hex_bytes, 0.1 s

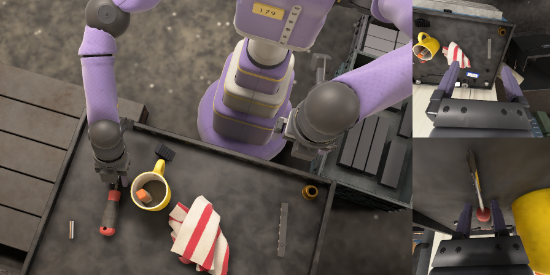R -207 959 127, -5 91 -41, 99 0 -13, 30. L 151 656 151, 0 100 0, 96 0 -29, 68. Camera 976, 0 97 23, 100 0 0

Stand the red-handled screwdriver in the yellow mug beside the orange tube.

8048008048147FE7F7FFD800800800800800800000
